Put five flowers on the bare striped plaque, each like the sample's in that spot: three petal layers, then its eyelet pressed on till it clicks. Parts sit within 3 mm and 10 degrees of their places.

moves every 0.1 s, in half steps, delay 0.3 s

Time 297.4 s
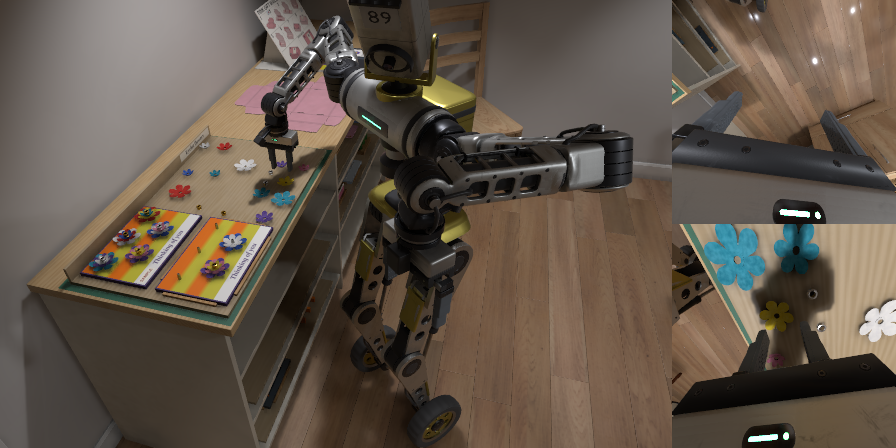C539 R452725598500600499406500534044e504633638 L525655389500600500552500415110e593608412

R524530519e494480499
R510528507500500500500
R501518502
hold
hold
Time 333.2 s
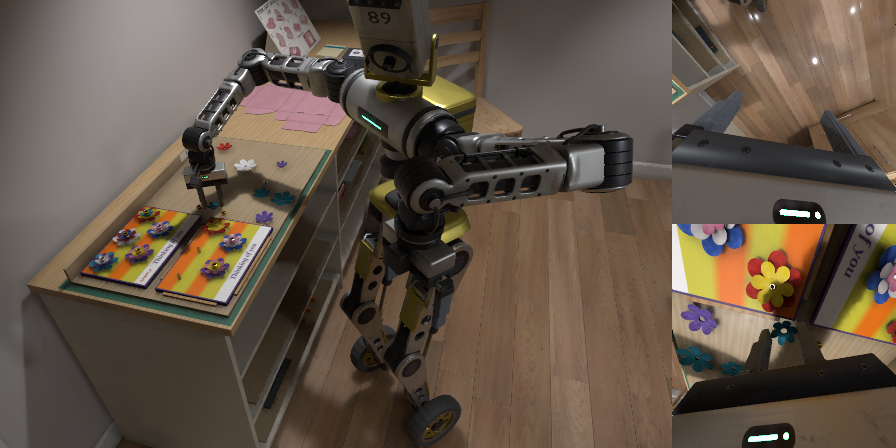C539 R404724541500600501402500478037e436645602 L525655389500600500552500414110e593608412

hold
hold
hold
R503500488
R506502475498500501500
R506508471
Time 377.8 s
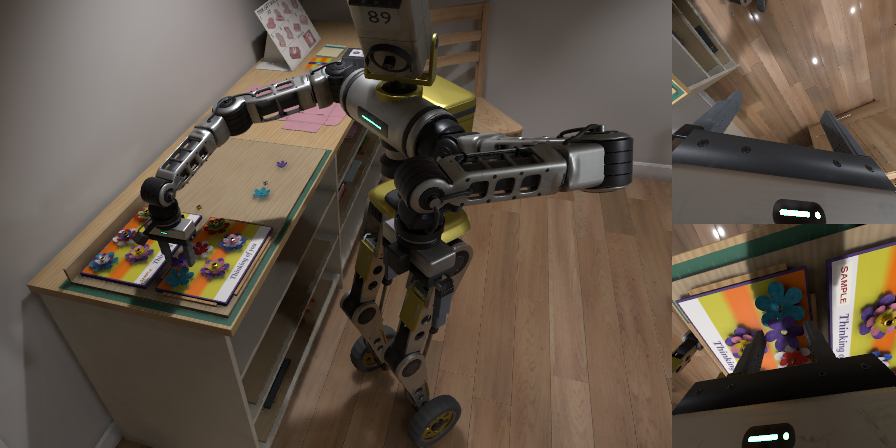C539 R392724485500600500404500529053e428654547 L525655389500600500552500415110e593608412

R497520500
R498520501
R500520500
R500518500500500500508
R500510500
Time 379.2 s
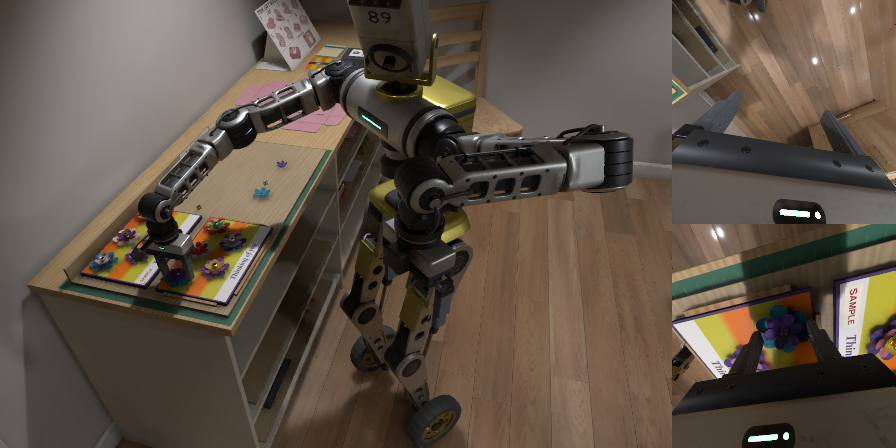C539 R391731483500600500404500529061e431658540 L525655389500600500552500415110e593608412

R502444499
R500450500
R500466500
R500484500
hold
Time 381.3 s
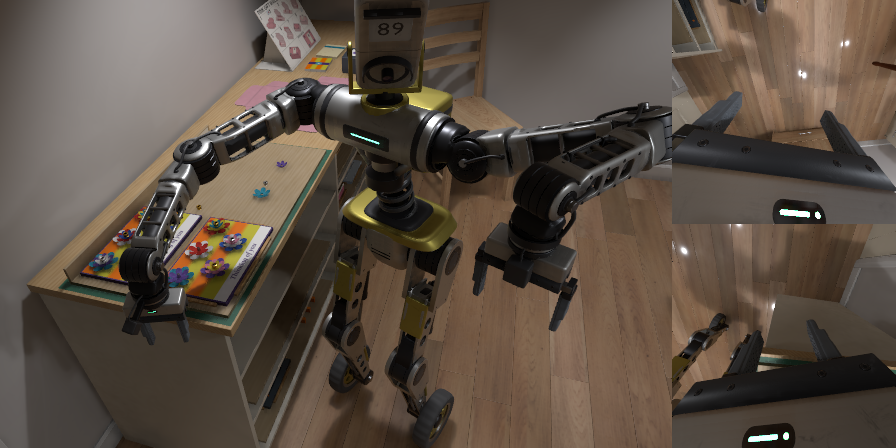C539 R411718408500600500401500484061e418651479 L573655384500600500584500446110e624609434

B516501555
L500500500 B513501546
R498500501 B510500535
R497500502 L497500500 B507500524
B503500512
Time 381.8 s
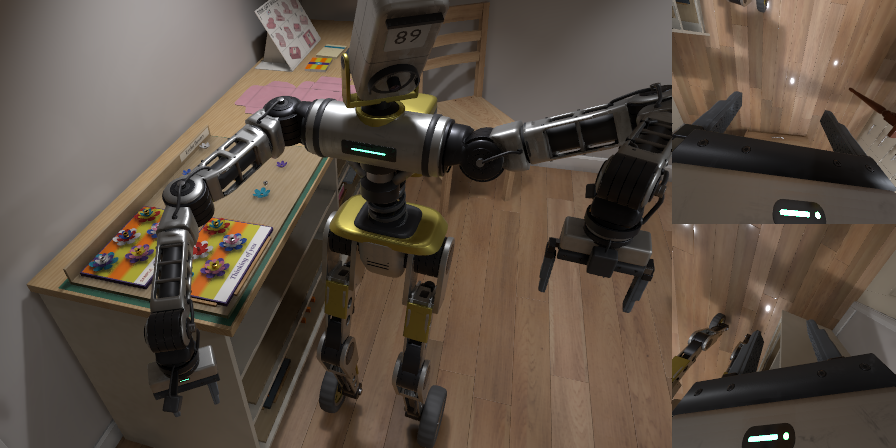C539 R431718378499600500407500463061e424651447 L595655389500600500594500465110e634609450

R497500502 L497500500 B497500503
B488500499
B476500499
B465500500
B455500500
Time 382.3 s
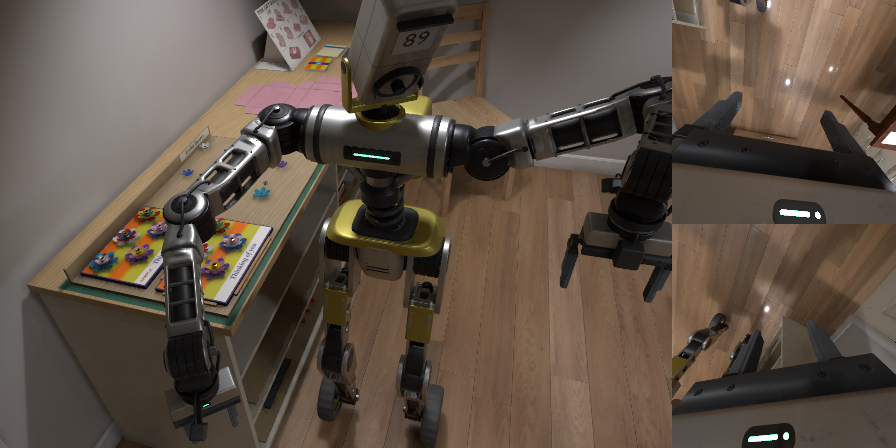C539 R438718373500600500409500458061e426651443 L600655392500600500596500471110e636608455

B447500500
R500498500 B441500500
B437500500
B436500500
B437500500
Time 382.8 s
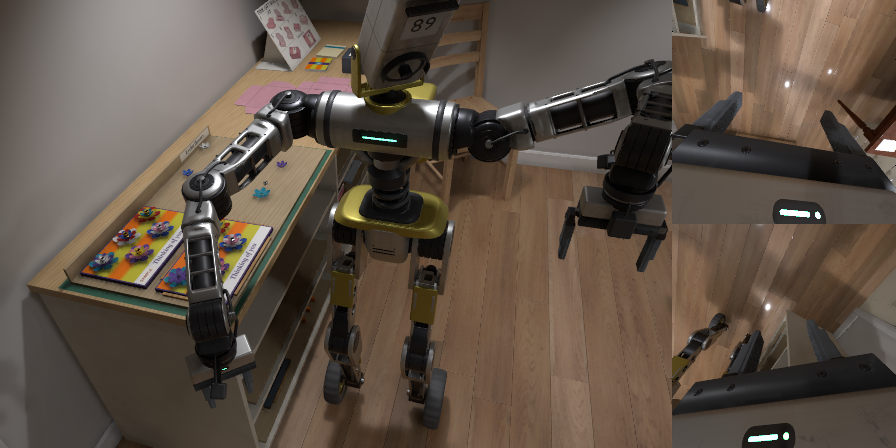C539 R445718397500600500409500458061e433651468 L608655417500600500596500471110e644608479

B439500500
B444500500
B452500500
B461500500
B471500500
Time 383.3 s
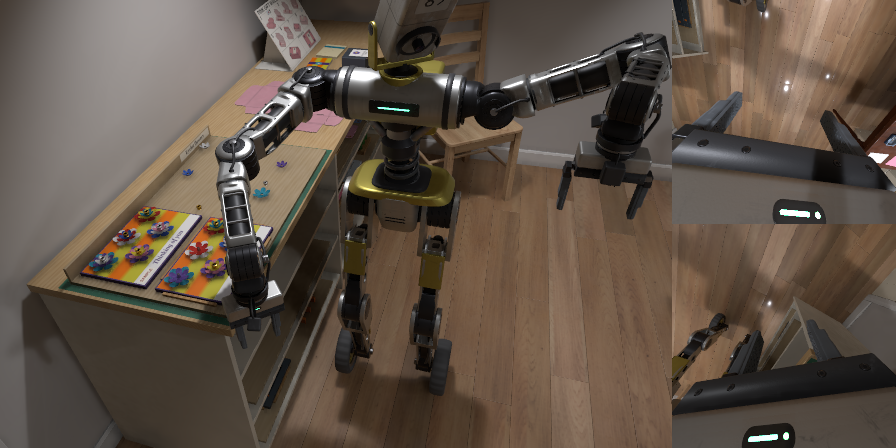C539 R454718427500600500409500458061e443651500 L617655447500600500596500471110e654608512

B483500500
hold
R500504497502500499500
hold
hold
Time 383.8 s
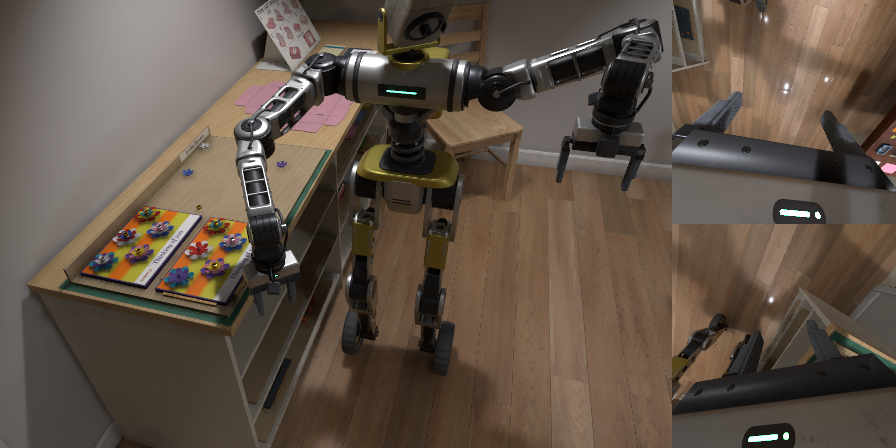C539 R459717443499600500409499458061e447651513 L622655463500600499596500471110e658608525

hold
hold
hold
R496500511500504500483
R490500527500510500500
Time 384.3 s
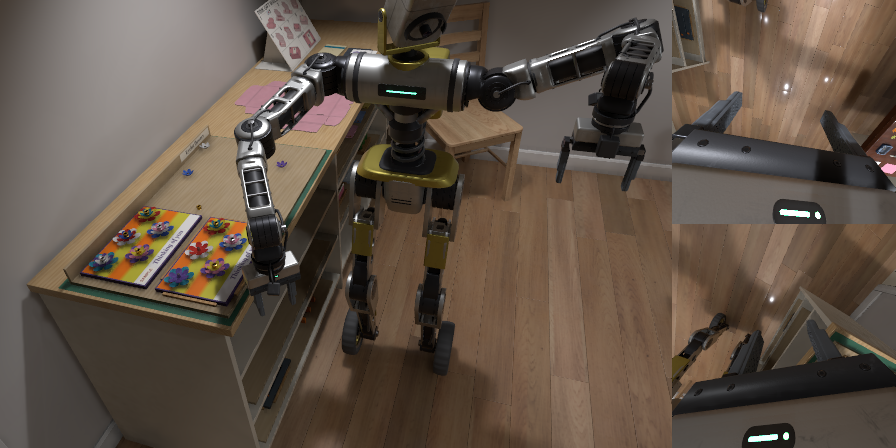C539 R459718443500600500409500458061e448651513 L622655462500600500596500471110e658608525

R479502551500518500500
R470504573500524500500
R465504589500528500500
R464504598500532500500
R463504601500534500500
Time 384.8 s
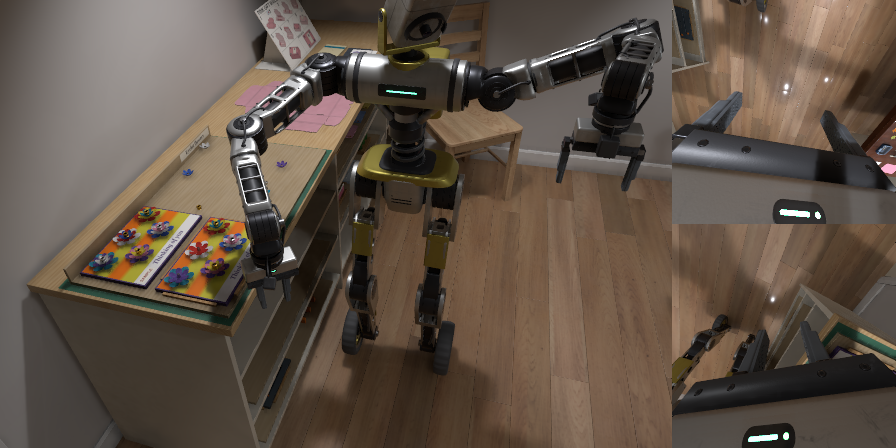C539 R455718453500600500405500469044e436651522 L622655462500600500596500471110e658608525

R460504600502534499500
R460504600502534499500
R462504599502534499500
R463504601502534499500
R462504602502534499500
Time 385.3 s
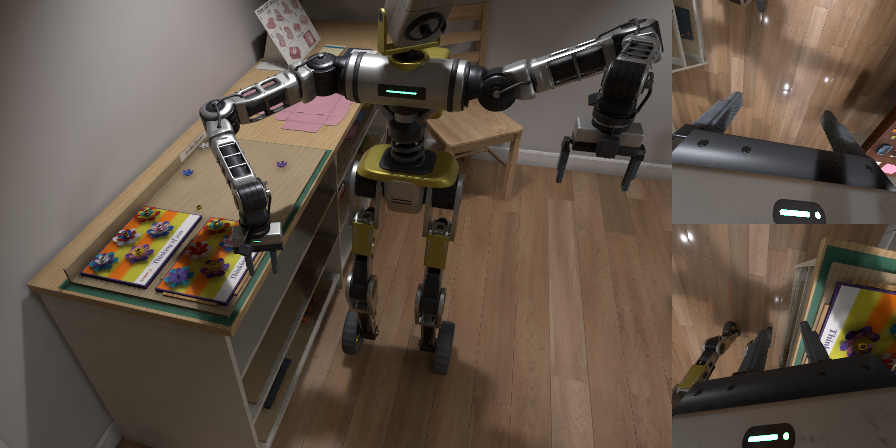C539 R446719477500600500400500497044e418650546 L622655462500600500596500471110e658608525

R460504600500534500500
R462504599501532502500
R462504599503532500500
R462504599502534499500
R462504599500534500500
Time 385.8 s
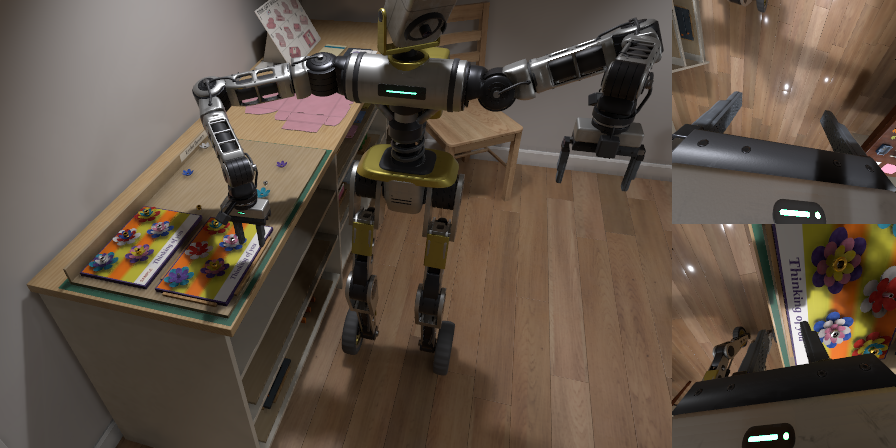C539 R435720505500600499404500529044e412647574 L622655462500600500596500471110e658608525

R462504599500532500500
R462504599502532499500
R462504599502534499500e534472592
R462504599500534500500
R462504599500534500500
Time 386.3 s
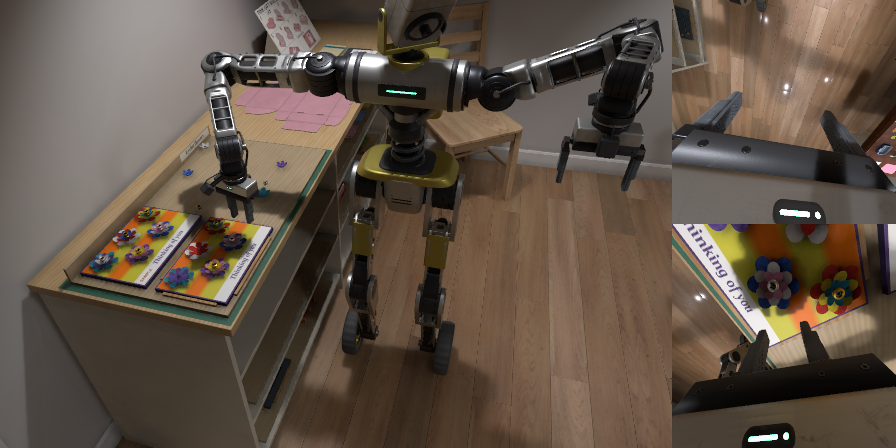C539 R424721535500600500420500560044e417638602 L622655462500600500596500471110e658608525

R462504602503532500500
R462502599500532500500
R462502599500534500500e553478557
R462504599500534500500e553484553
R462504599500534500500e548486544
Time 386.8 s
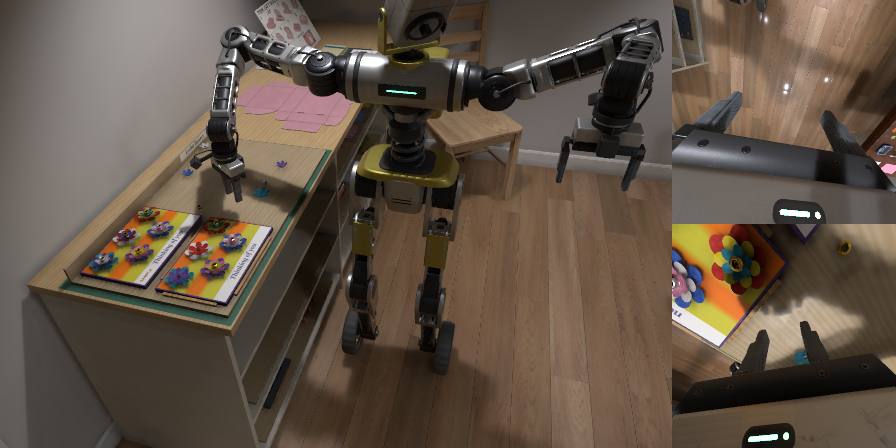C539 R415722560500600500441500580044e430630623 L622655462500600500596500471110e658608525

R462504599501534502500e544486535
R462504599501532502500e539492528
R460502600502532499500e534498525
R460504600500534500500e527502520
R462504599500534500500e522506516
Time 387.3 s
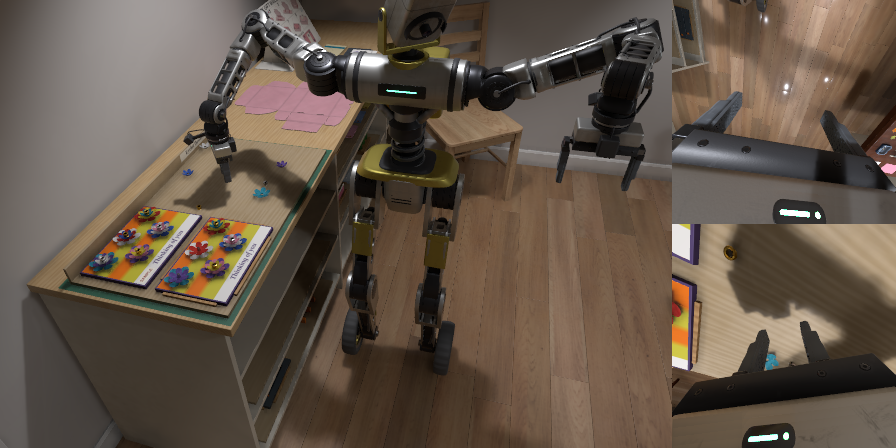C539 R404723587500600500470500595044e443627634 L622655462500600500596500471110e658608525

R462502599500534500500e518512514
R462504599501532502500e514518512
R462504599501532502500e510524510
R462504599502534499500
R462504596500534500500
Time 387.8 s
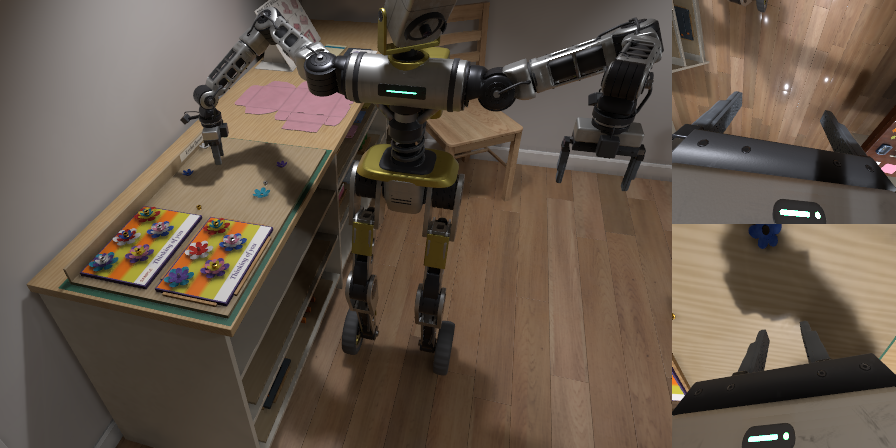C539 R393724618500600499504501600044e449629639 L622655462500600500596500471110e658608525

R463508593501532502500
R468518584503528500500
R473526570502522499500
R482528546500514500500
R491526522501508502500
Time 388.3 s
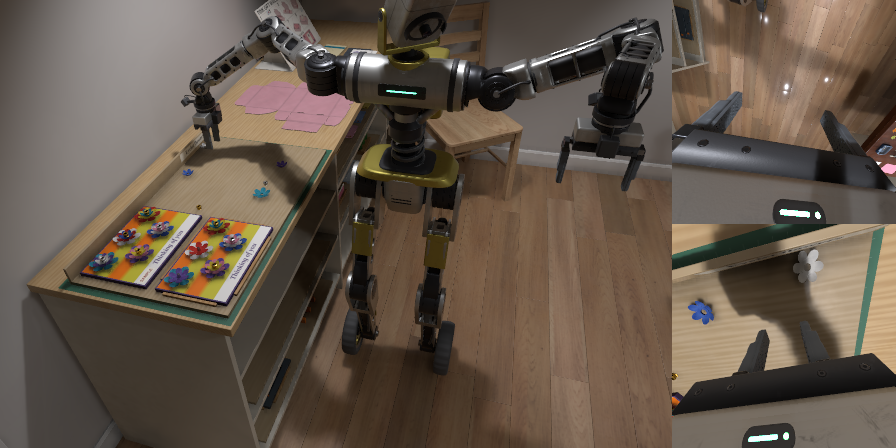C539 R384726642500600500532500595044e446638638 L622655462500600500596500471110e658608525

R498514507
R498504501
hold
hold
R492500503
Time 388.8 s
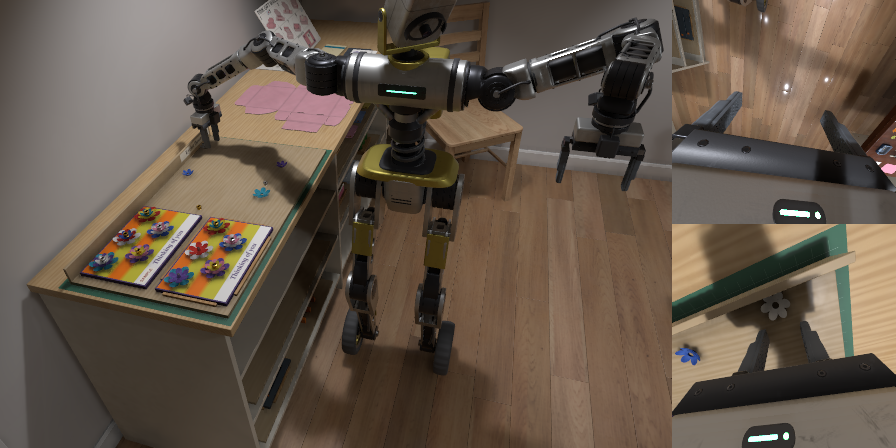C539 R381732650500600500541500591044e443644636 L622655462500600500596500471110e658608525

R484502505
R476504505
R473504508500498500500
R473506510
R476508508
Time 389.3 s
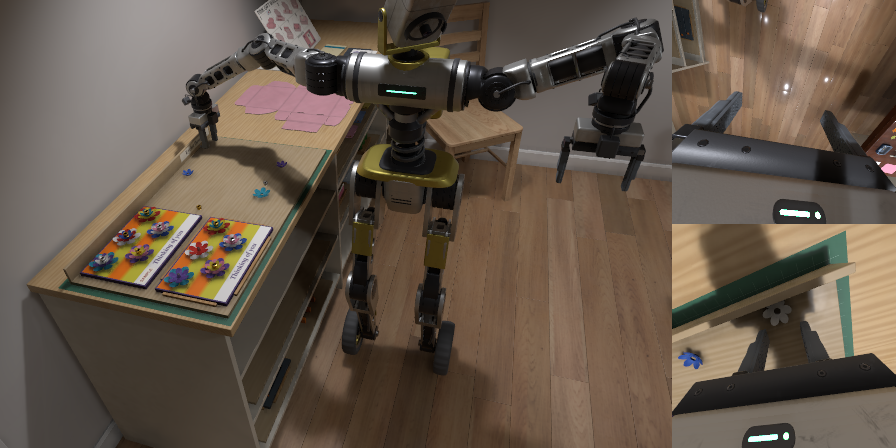C539 R377732651500600500541500591044e440646634 L622655462500600500596500471110e658608525

R485512504
R496514501e498520491
hold
hold
hold
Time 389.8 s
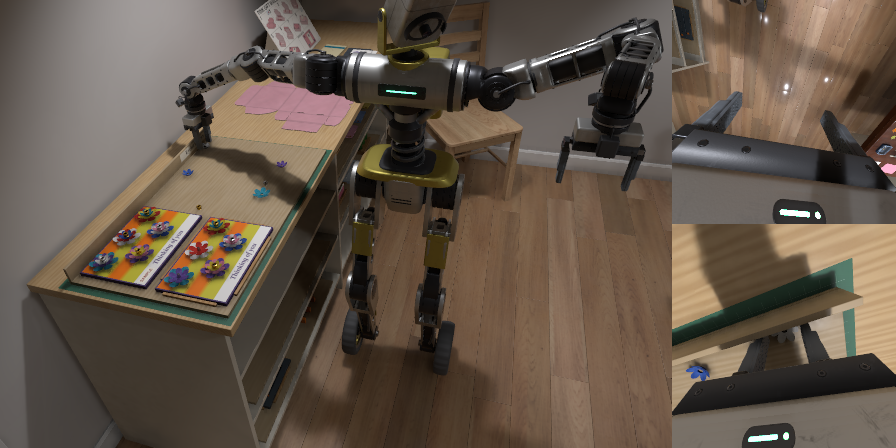C539 R373735652500600500540500592044e435653628 L622655462500600500596500471110e658608525

R500502500500500500497
R500502500500500500496
hold
R500500500501500502497
hold
hold
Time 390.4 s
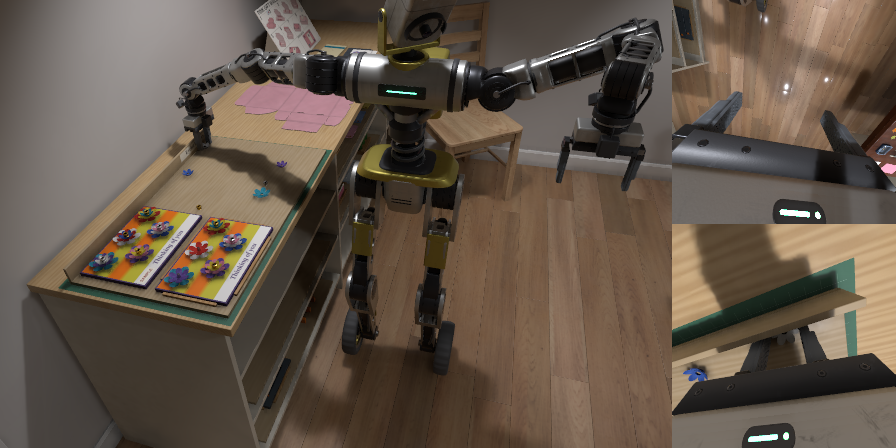C539 R373735652500600500540500592040e435654628 L622655462500600500596500471110e658608525

R500498500
R500494500
R500488500
R500472497
R502458489499498498500
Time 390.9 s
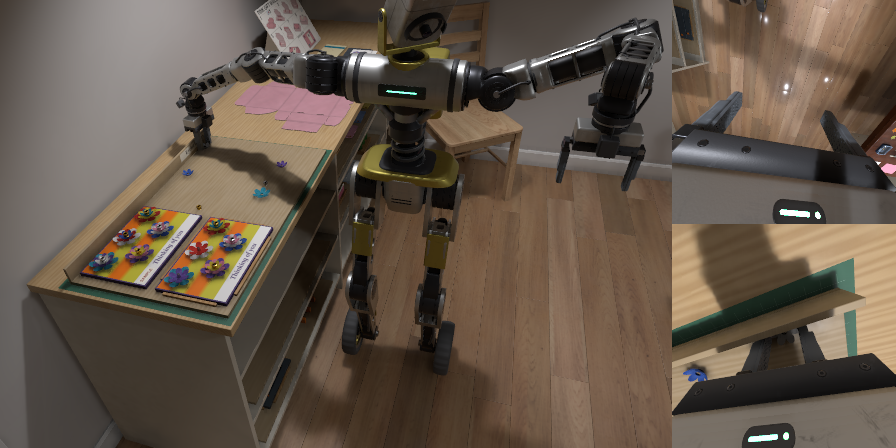C539 R373735652499600500540500592038e436653629 L622655462500600500596500471110e658608525

R503456465499492498500
R509462436500486500500
R512478413500482500500
R515492401500480500500e514466509
R516498392498478501500e506480505
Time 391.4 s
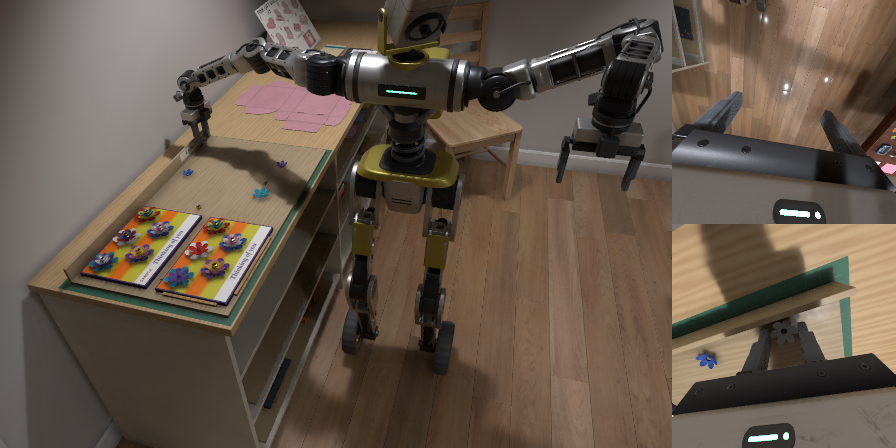C539 R374725645500600500535500594038e439642633 L622655462500600500596500471110e658608525

R515500391498478501500
R515500391499478498500
R515500391499478498500
R515500391500478500500e477494480
R516500392500478500500e476500478
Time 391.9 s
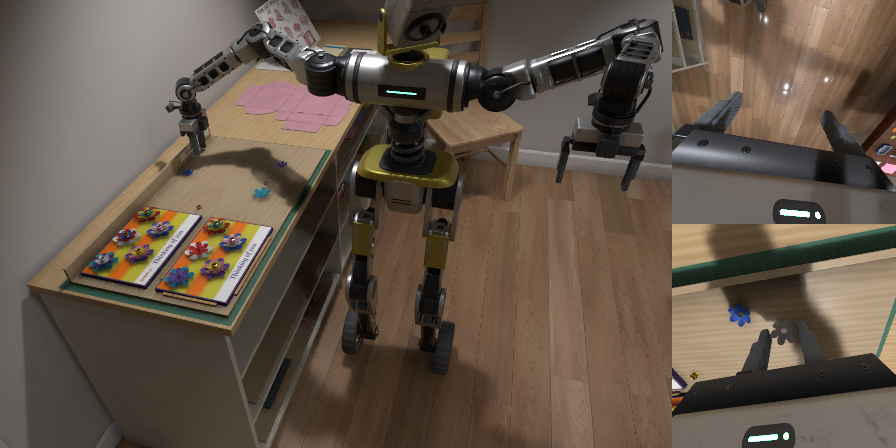C539 R377724619499600500517500598038e439635633 L622655462500600500596500471110e658608525

R515500391499478498500e471500472
R516502392499478498500e466504465
R515502391500478500500e467506463
R515500394500478500500e462514456
R515500394499478498500
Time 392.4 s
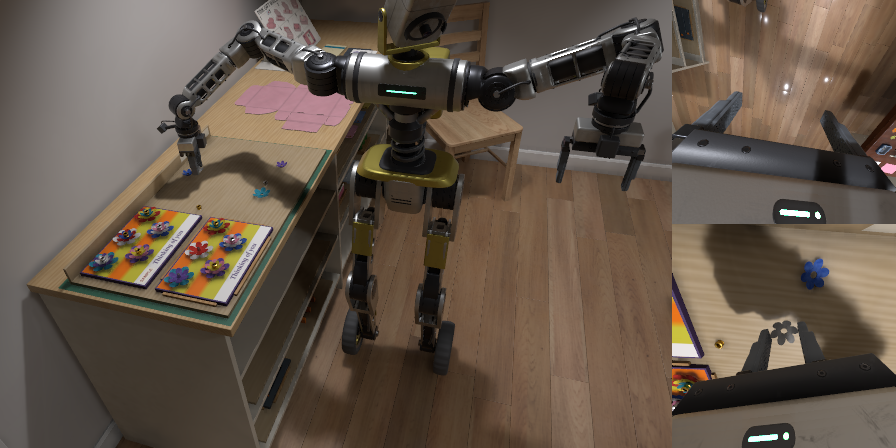C539 R382724589500600500496500600038e431634625 L622655462500600500596500471110e658608525

R515500391497478500500
R516500392500478500500
R516498392500478500500
R515500394500478500500
R515500394500478500500
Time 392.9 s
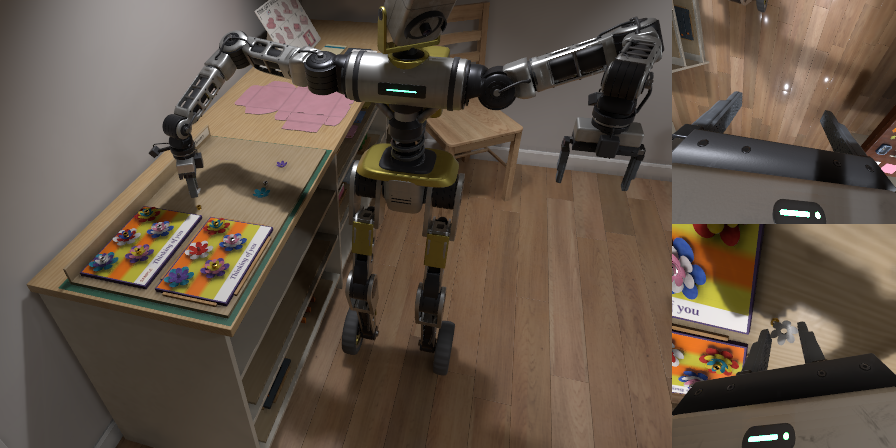C539 R386724559500600500475500597038e421637611 L622655462500600500596500471110e658608525

R515500391498478501500
R514500392498478501500
R514500392500478500500
R516500392500478500500
R516500392500478500500
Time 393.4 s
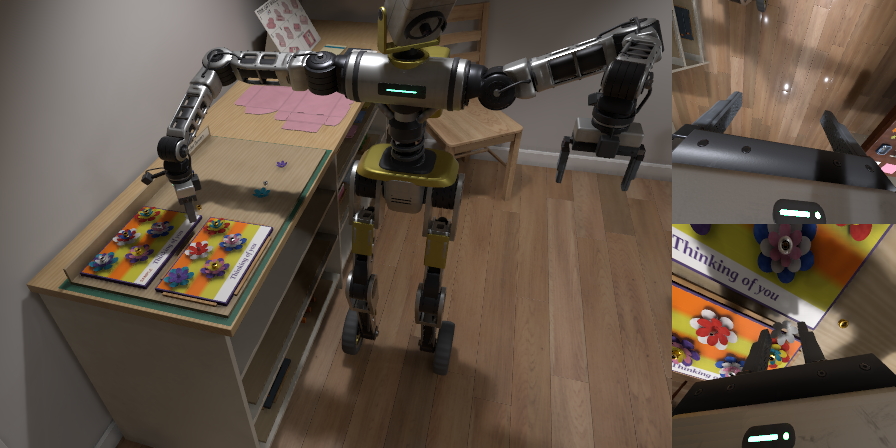C539 R390724526500600500453500588038e413642590 L622655462500600500596500471110e658608525

R515500394500480500500
R514500399498480501500
R514500412498482501500
R509498436498488501500
R505498461500492500500
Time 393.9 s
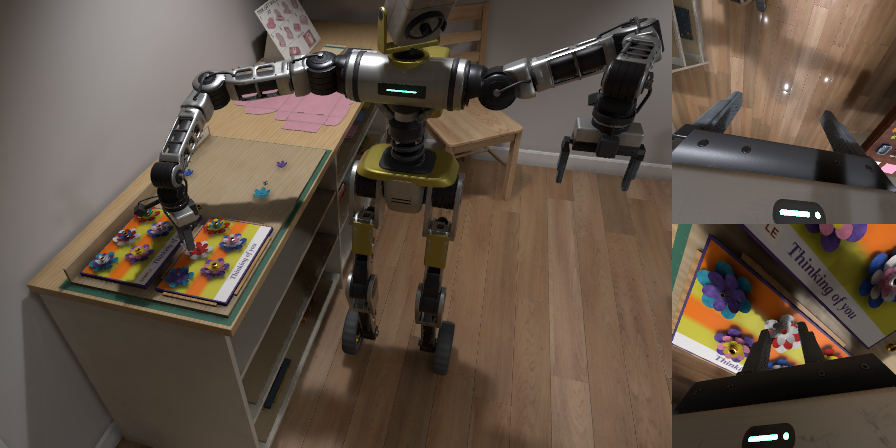C539 R394724497500600500436500577038e413647563 L622655462500600500596500471110e658608525

R501500484
hold
hold
hold
R490500490
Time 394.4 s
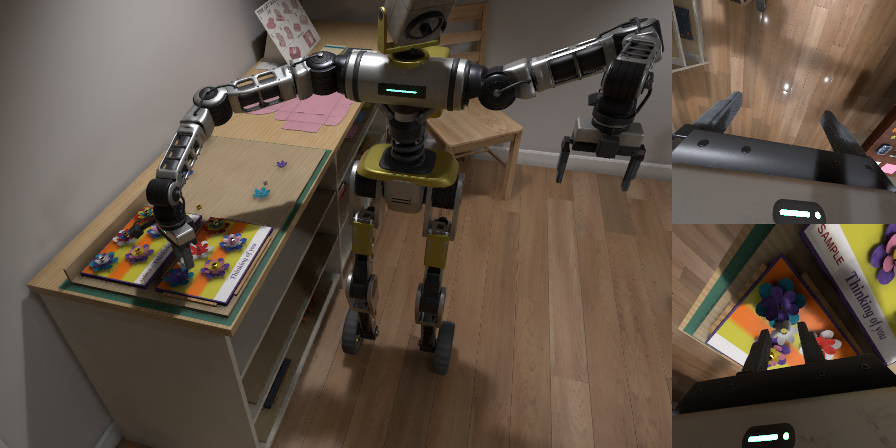C539 R396724487500600500431500573038e416649554 L622655462500600500596500471110e658608525

R481502482498500501500
R480508480
R482514483
R489516488
R495516496
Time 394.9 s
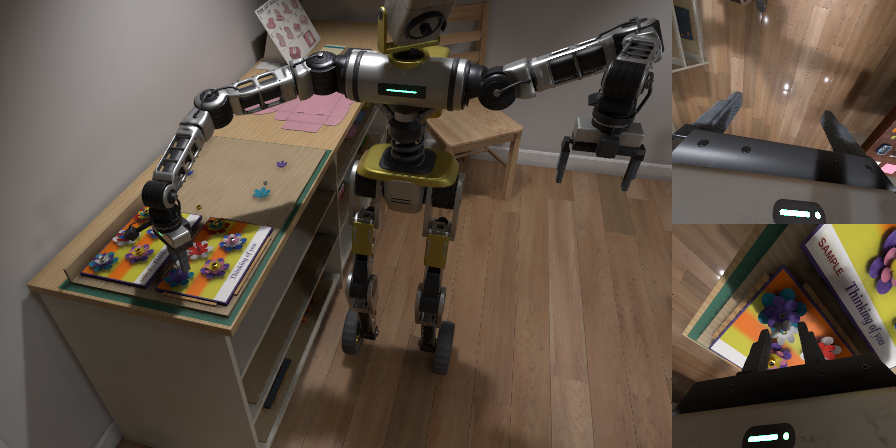C539 R393725484500600499431500573038e417650550 L622655462500600500596500471110e658608525

R500518500
R500518500500500500507
R500510500
hold
R500500500
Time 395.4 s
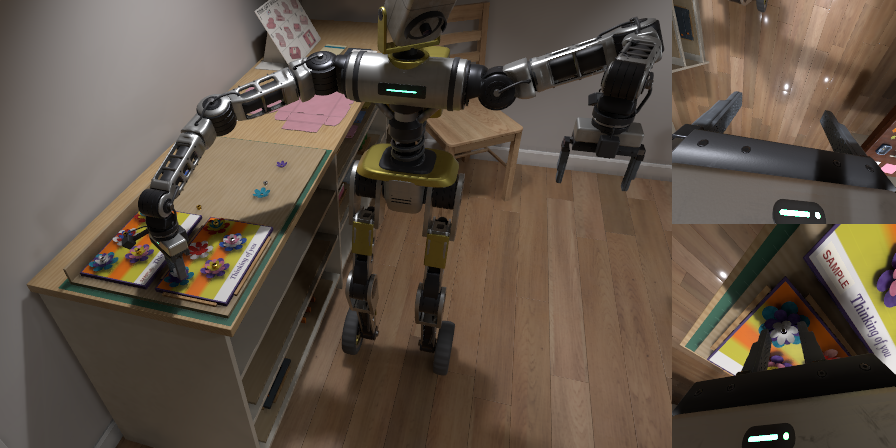C539 R391729483500600499431500573038e419653546 L622655462500600500596500471110e658608525

hold
hold
hold
hold
hold
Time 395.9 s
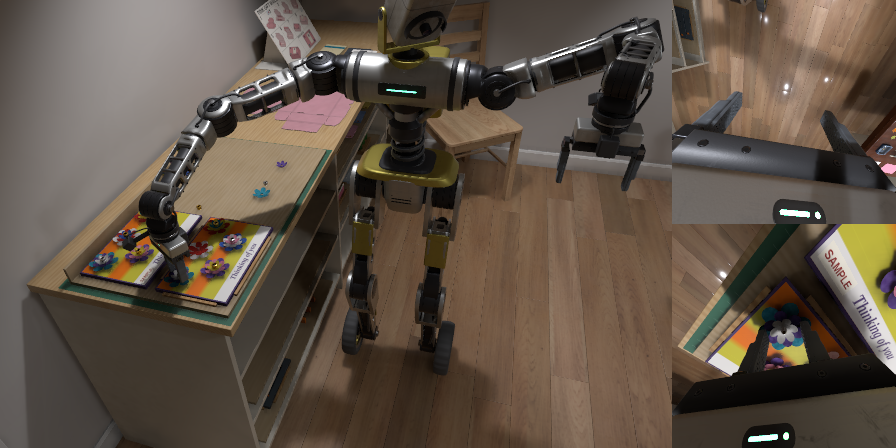C539 R391730483500600499431500573045e419653546 L622655462500600500596500471110e658608525

hold
R500486500
R501472504e490480510
R508466524e480470533
R519468548502500499500e475476566
R529478576e473478590
R536490593
R540500603
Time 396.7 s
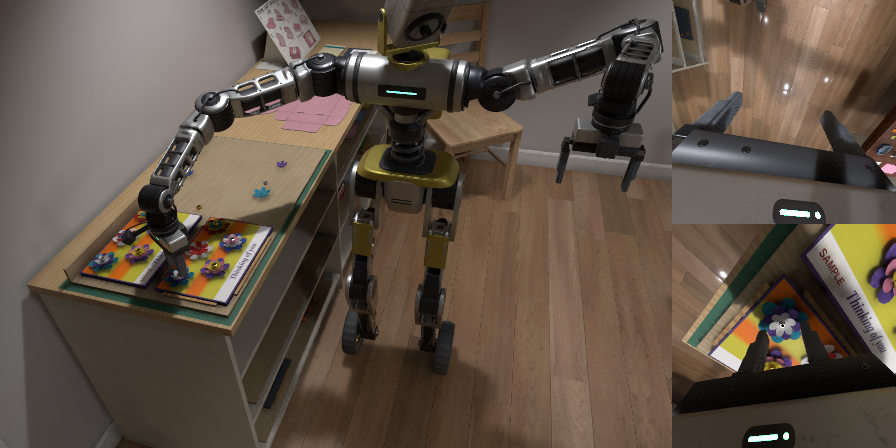C539 R393724487500600500431500573045e415648554 L622655462500600500596500471110e658608525

R541504604500500500481
R542504606
R542504606
R543506603
R543506603
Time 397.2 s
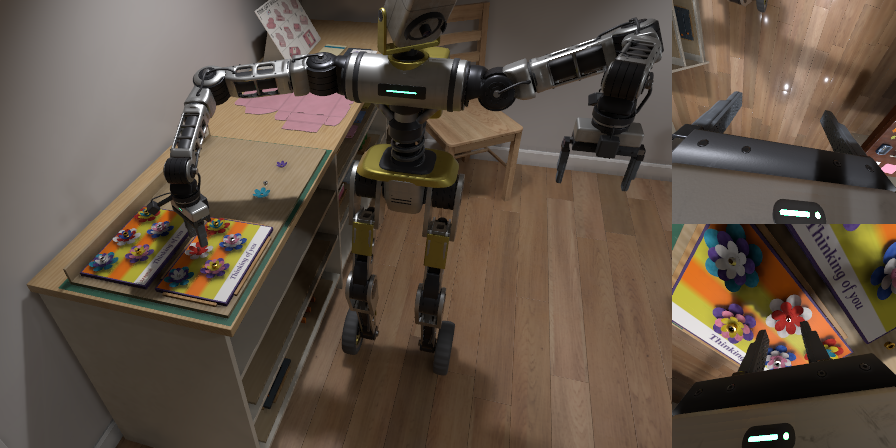C539 R403722513499600500431500573028e412643584 L622655462500600500596500471110e658608525

R541504604e530484593
R541504604e540482593
R541504604e548478587
R541504604e555474583
R541504604
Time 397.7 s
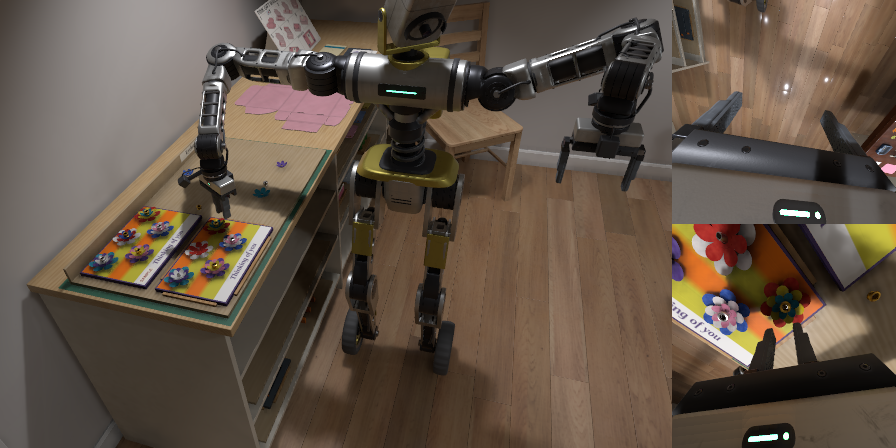C539 R414723542499600500431500573026e420638610 L622655462500600500596500471110e658608525

R541504604
R540504603e575460566
R539508598e575464556
R535518589e562466539
R529526576e533460510
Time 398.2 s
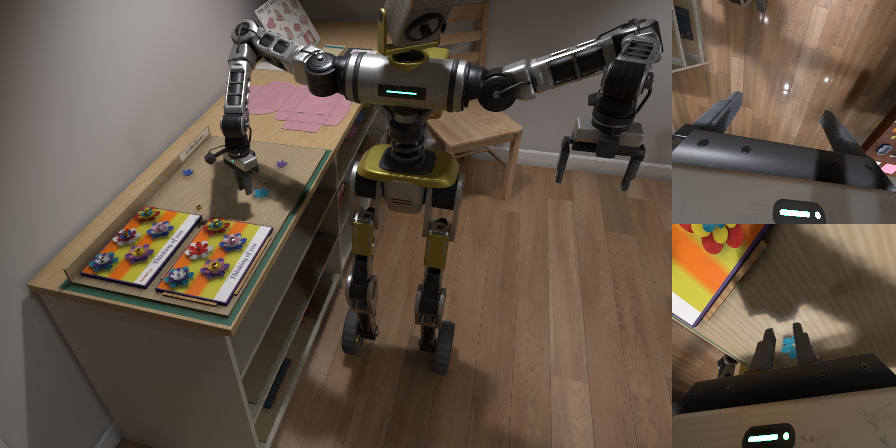C539 R427725573499600500431500573026e439628631 L622655462500600500596500471110e658608525

R519528548e499466488
R507526522e479486478
R502518506e482498486
R501506502
hold
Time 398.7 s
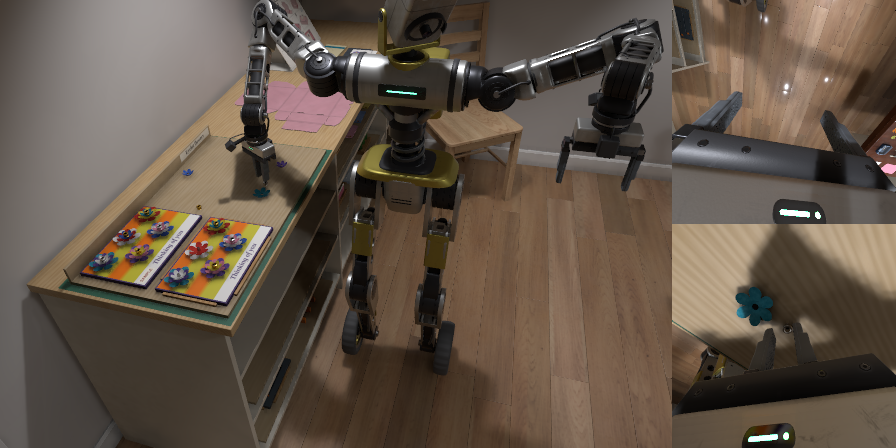C539 R433731590500600500431500573026e445620634 L622655462500600500596500471110e658608525

hold
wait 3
R499500498
hold
hold
hold
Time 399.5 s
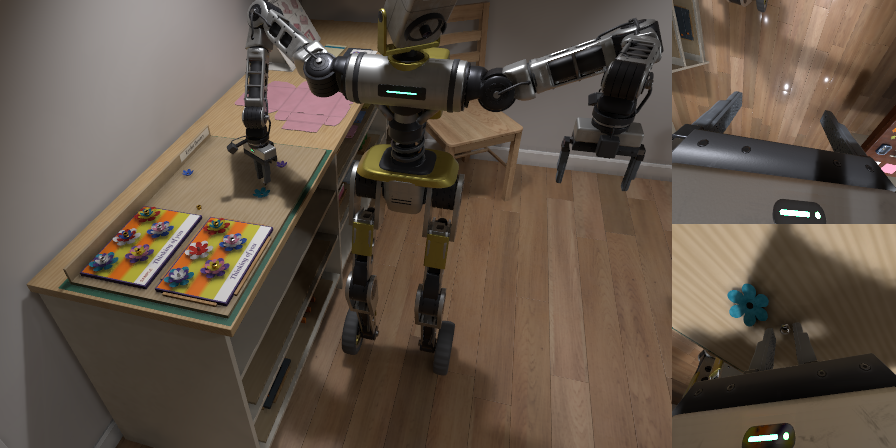C539 R434732590500600500431500573026e444620634 L622655462500600500596500471110e658608525

R502506503
R504512505
R502514503
R500514503502500499500
hold
hold
